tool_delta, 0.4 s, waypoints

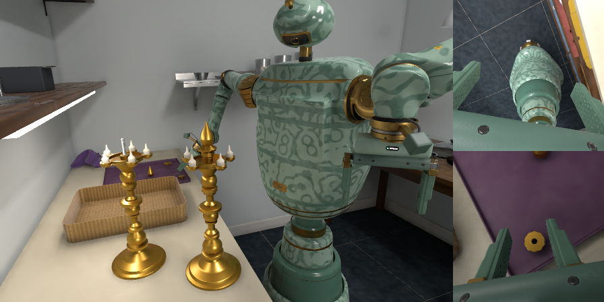R -236 456 1289, -70 71 1, 2 0 100, 43. L 275 239 460, 1 100 1, -93 0 36, 110. Base. Camera 523, -1 28 96, 100 3 0

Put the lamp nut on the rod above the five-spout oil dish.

R470502532500500500500 L500500500 B500500500
